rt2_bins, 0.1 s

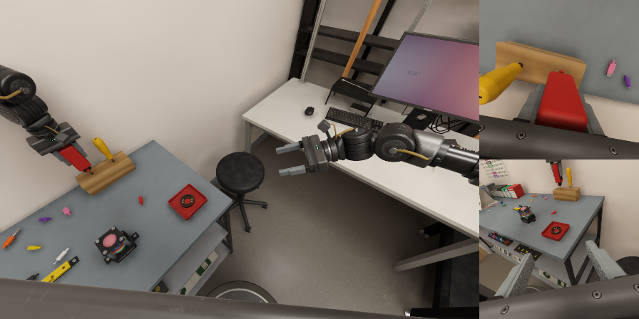R 499 -95 1088, -4 92 -38, 100 5 0, 78. L 508 624 1028, 0 0 -100, -81 58 0, 42. Base. Camera 129 9 1521, 64 5 -76, 8 -100 0

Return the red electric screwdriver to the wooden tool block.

0 128 128 128 128 128 128 75 128 128 128 128 128 128 181 128 128 128
